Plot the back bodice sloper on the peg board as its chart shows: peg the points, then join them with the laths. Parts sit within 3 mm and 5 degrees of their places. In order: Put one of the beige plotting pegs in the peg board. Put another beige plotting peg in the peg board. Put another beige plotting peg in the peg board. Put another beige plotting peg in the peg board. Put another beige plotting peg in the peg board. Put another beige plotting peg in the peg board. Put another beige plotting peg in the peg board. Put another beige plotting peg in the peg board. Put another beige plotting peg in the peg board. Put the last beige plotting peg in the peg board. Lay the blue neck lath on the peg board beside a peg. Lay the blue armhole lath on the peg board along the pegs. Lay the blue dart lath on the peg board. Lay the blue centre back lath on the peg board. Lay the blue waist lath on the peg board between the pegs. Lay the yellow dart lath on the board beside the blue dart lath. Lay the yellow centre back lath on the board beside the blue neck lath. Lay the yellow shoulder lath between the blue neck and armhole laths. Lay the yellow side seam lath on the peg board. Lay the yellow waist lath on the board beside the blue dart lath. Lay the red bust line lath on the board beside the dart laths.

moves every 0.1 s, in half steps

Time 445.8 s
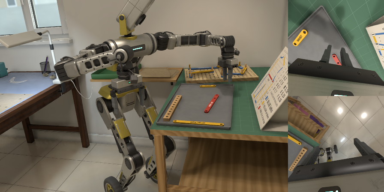C519 R479602499500600500420500440110e415564528 L608621622500600500542500409030e591573689

L441500408500522500500
L443500410500522500500
L443500410500522500500
L441500408500522500500
L441500408500522500500
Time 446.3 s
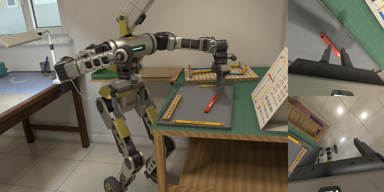C519 R479602499500600500420500440110e415564528 L590621594500600500520500402030e593579664

L441500411500522500500
L440500410498522501500
L441500408498522501500
L441500408499522498500
L441500408499522498500
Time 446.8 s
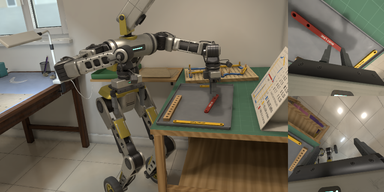C519 R479602499500600500420500440110e415564528 L574621568500600501499501400030e587580638

L443500410498522501500
L443500410498522501500
L441500411499522498500
L442500413499520498500
L447500419497518500500
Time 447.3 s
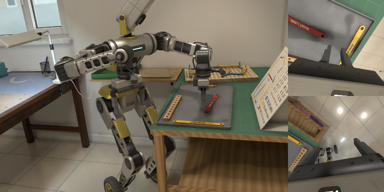C519 R479602499500600500420500440110e415564528 L560621546500600501480501402030e571576614

L455504428498516501500
L466516445500514500500
L476528462499510498500
L489532478
L498530491
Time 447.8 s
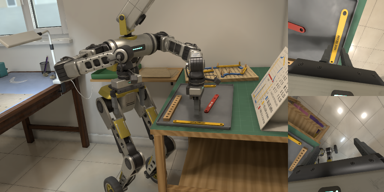C519 R479602499500600500420500440110e415564528 L550626530500600501468501405030e555574602

L500520497498500501500
hold
hold
hold
hold
L498516501
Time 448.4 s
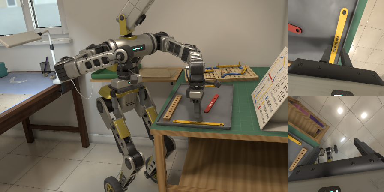C519 R479602499500600500420500440110e415564528 L550629530500600500468500405030e555575602

L498530501
L500536503
L498536501
L500530500
L500522500
